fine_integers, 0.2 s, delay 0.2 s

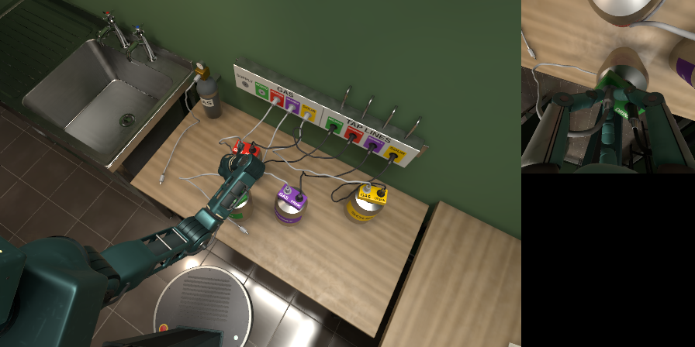R 485 -167 239, -6 18 -98, -65 -76 -10, 16, tips 0 -15 150, 16 9 150, -14 8 151. Base. Camera 69 -350 1293, 40 6 -91, 11 -99 -2
48503,-16722,23859,-28075,10271,1831,1628,0,-1513,15013,1593,920,15038,-1367,790,15098,0,0,0

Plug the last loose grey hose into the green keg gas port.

48649,-17001,25135,-28074,10277,1848,3773,0,-2805,15165,2431,1342,15171,-2462,1444,15173,11,0,2
